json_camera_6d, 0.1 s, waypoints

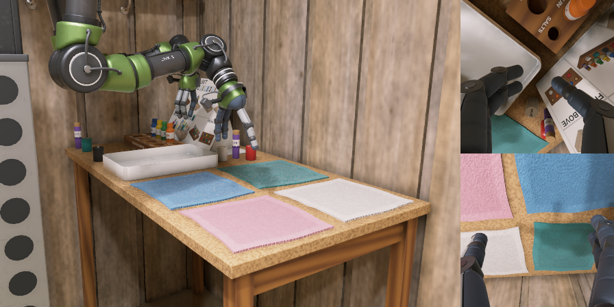R 17 -37 1140, 13 94 32, -58 -19 80, 126, tips 0 -75 146, 12 74 147, -12 74 147. L -156 -143 1556, -10 97 24, 40 -18 90, 36, tips 0 27 145, 12 -26 147, -12 -26 147. Base. Camera 1167, 1 -97 -22
{"right": {"position": [0.017, -0.037, 1.140], "rotation": [-0.806, 0.290, -0.516, -0.576, -0.187, 0.796], "gripper": 0.126, "thumb": [0.000, -0.075, 0.146], "index": [0.012, 0.074, 0.147], "middle": [-0.012, 0.074, 0.147]}, "left": {"position": [-0.156, -0.143, 1.556], "rotation": [-0.913, -0.188, 0.363, 0.395, -0.178, 0.901], "gripper": 0.036, "thumb": [0.000, 0.027, 0.145], "index": [0.012, -0.026, 0.147], "middle": [-0.012, -0.026, 0.147]}, "base": [0.000, 0.000, 0.000]}

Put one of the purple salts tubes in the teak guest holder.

{"right": {"position": [0.017, -0.037, 1.140], "rotation": [-0.806, 0.289, -0.517, -0.577, -0.186, 0.796], "gripper": 0.126, "thumb": [0.000, -0.075, 0.146], "index": [0.012, 0.074, 0.147], "middle": [-0.012, 0.074, 0.147]}, "left": {"position": [-0.090, -0.125, 1.487], "rotation": [-0.910, -0.197, 0.365, 0.399, -0.175, 0.900], "gripper": 0.040, "thumb": [0.000, 0.029, 0.145], "index": [0.012, -0.028, 0.147], "middle": [-0.012, -0.028, 0.147]}, "base": [0.000, 0.000, 0.000]}
